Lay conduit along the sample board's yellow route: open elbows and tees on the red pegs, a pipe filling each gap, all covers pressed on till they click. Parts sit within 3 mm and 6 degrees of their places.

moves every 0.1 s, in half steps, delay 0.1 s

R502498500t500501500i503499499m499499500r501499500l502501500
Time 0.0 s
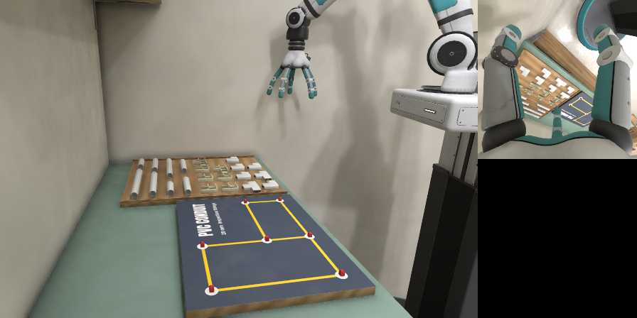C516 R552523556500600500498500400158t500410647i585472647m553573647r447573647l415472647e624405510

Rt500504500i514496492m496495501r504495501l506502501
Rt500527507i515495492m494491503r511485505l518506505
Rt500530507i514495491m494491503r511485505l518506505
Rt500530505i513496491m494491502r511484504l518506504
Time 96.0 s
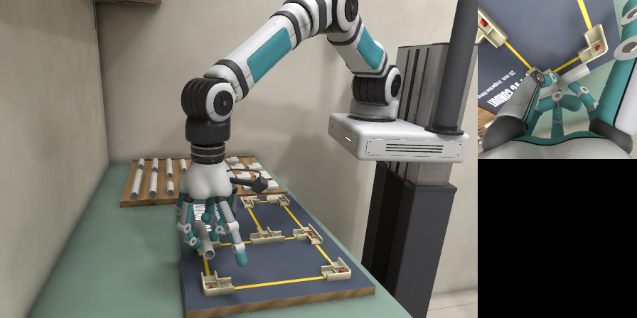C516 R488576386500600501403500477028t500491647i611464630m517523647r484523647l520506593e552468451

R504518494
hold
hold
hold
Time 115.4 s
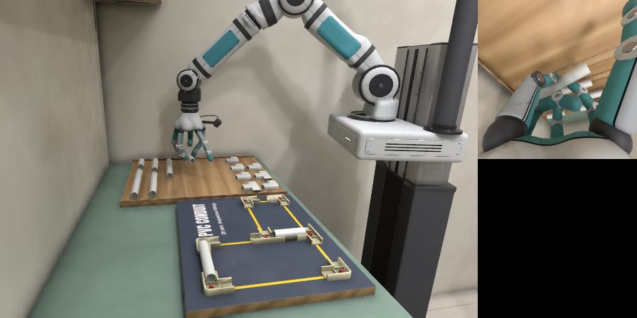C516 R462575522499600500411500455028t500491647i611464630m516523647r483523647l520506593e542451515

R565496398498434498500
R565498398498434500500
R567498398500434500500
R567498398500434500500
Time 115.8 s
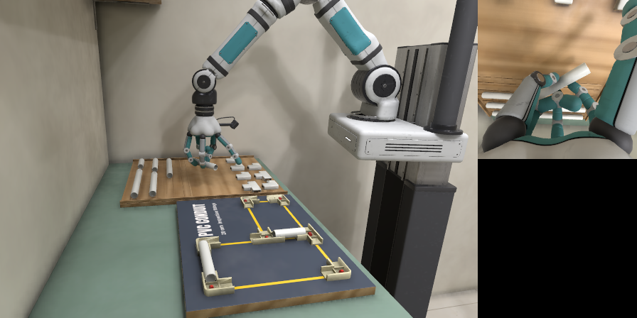C516 R477574499499600500445500417028t500491647i611464630m516523647r483523647l520506593e550442505

R567498400498432498500
R567498400498432498500
R567498400498434500500
R567498400498434500500
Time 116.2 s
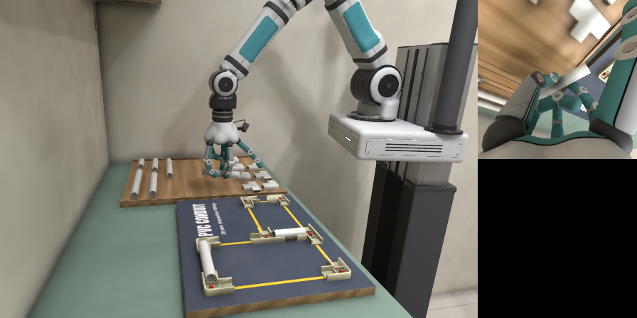C516 R491574476500600500494500400028t500491647i611464630m516523647r483523647l520506593e558437495

R567498400498434500500
R567498400500434498500
R567498398500434498500
R567498398498434500500
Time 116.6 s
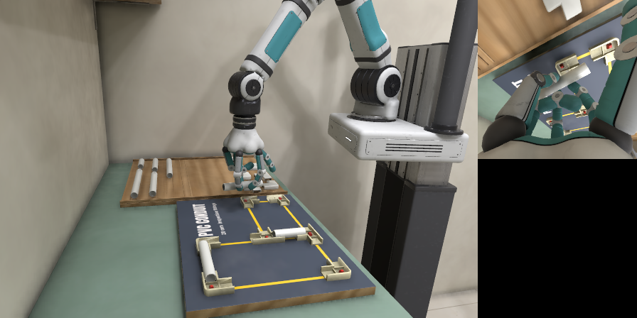C516 R506574453500600501544501410028t500491647i611464630m516523647r483523647l520506593e565435486

R567498400498434500500
R565498400498434500500
R565498400498434498500
R567498400498434498500
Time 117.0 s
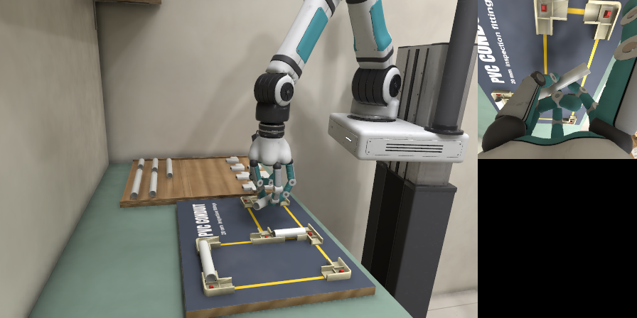C516 R521574430499600500582501443028t500491647i611464630m516523647r483523647l520506593e571435477

R565498398498434500500
R565498398498434500500
R565498402498434500500
R556506418498444498500
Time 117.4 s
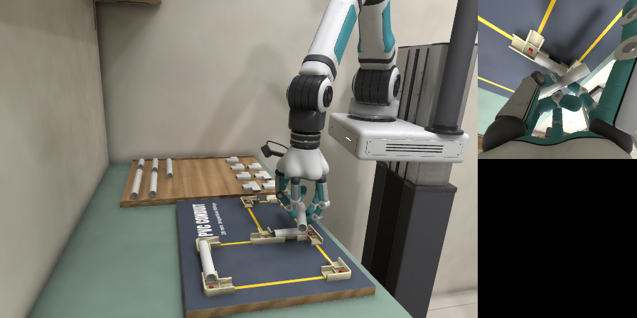C516 R536574408499600500600501491028t500491647i611464630m516523647r483523647l520506593e576437467

R542516437498458498500
R525526462498474500500
R511530483498488500500
R504520494
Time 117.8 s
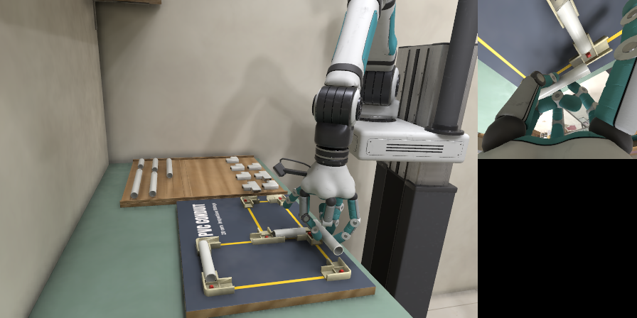C516 R544579395500600500598500520028t500491647i611464630m516523647r483523647l520506593e579442458

hold
hold
hold
hold
hold
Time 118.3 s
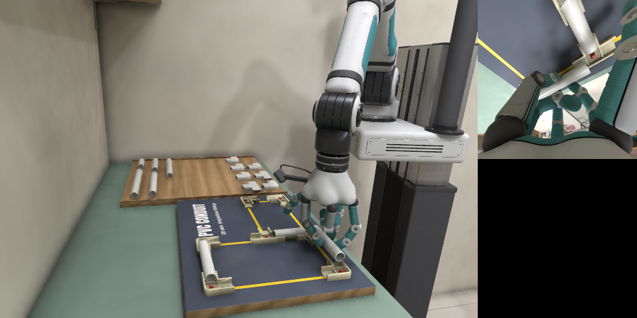C516 R544581395500600500598500520028t500491647i611464630m516523647r483523647l520506593e578443456

R500498504
hold
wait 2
R502502502496500500500
R502508500492500499500
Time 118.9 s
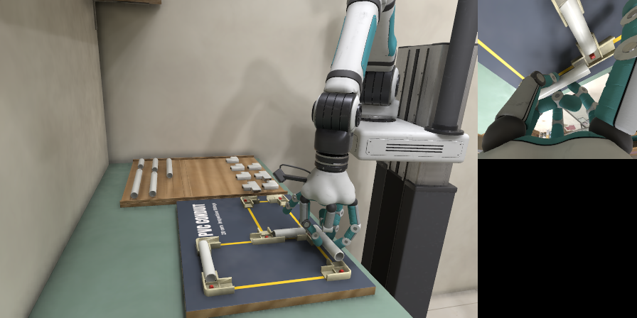C516 R544581395500600500598500520028t500491647i611464630m516523647r483523647l520506593e578443456

R502510502492500499500
R502510502494500498500
R500506506
R499502508
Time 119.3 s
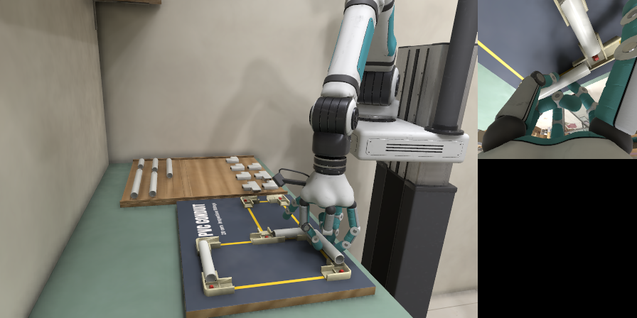C516 R544583395501600495598500520028t500491647i611464630m516523647r483523647l520506593e577444457

R502502506504500502500
R502504502508500503500
R502504498508500503500
R502502498506500502500
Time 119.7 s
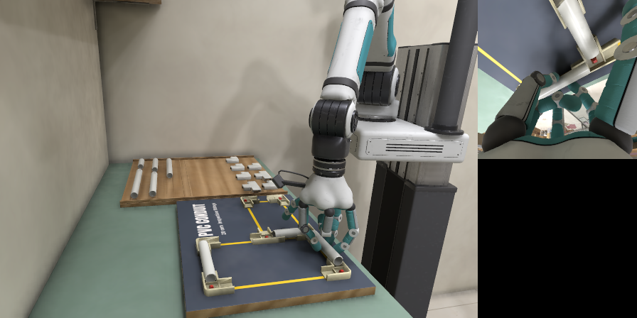C516 R544584396501600497598500520028t500491647i611464630m516523647r483523647l520506593e577444456

hold
hold
hold
Rt500497500m502503500r498503500
Rt500489499m506508500r494508500
